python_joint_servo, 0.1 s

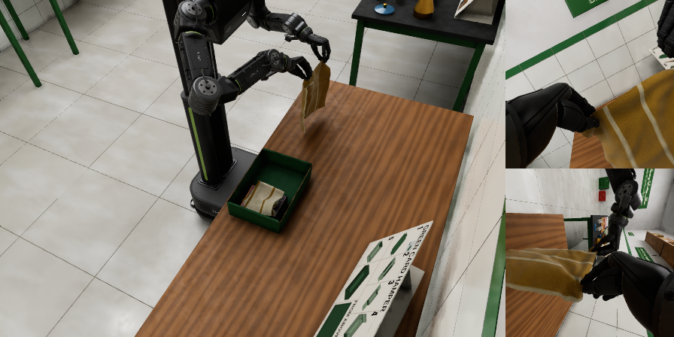R joints 60 52 -85 131 35 -36 -22, 431 -35 1103, 69 15 -71, -19 98 3, 0, tips 11 37 105, 19 44 106, 2 39 106, -11 38 102, -23 39 92. L joints -15 26 -16 136 -3 -45 41, 438 137 1074, 49 -30 -82, -86 -3 -50, 0, tips 13 -32 105, 19 -43 106, 4 -40 106, -11 -38 102, -23 -40 92. Torso joints 902. Base. Camera 919 -1244 2075, -35 56 -75, 88 47 -7
right.servo_j([1.054, 0.913, -1.490, 2.294, 0.613, -0.637, -0.387])
right.gripper.move(0.000)
right.move_thumb(0.011, 0.037, 0.105)
right.move_index(0.019, 0.044, 0.106)
right.move_middle(0.002, 0.039, 0.106)
right.move_ring(-0.011, 0.038, 0.102)
right.move_little(-0.023, 0.039, 0.092)
left.servo_j([-0.263, 0.460, -0.285, 2.373, -0.054, -0.793, 0.720])
left.gripper.move(0.000)
left.move_thumb(0.013, -0.032, 0.105)
left.move_index(0.019, -0.043, 0.106)
left.move_middle(0.004, -0.040, 0.106)
left.move_ring(-0.011, -0.038, 0.102)
left.move_little(-0.023, -0.040, 0.092)
torso.move(0.902)
base.move(0.000, 0.000, 0.000)

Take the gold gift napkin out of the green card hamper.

right.servo_j([0.977, 0.871, -1.444, 2.323, 0.482, -0.776, -0.254])
right.move_thumb(0.013, 0.045, 0.103)
right.move_index(0.018, 0.035, 0.103)
right.move_middle(0.003, 0.036, 0.104)
left.servo_j([-0.320, 0.421, -0.289, 2.424, -0.195, -0.804, 0.690])
left.move_thumb(0.014, -0.046, 0.101)
left.move_index(0.017, -0.035, 0.103)
left.move_middle(0.004, -0.036, 0.103)
left.move_little(-0.024, -0.040, 0.092)
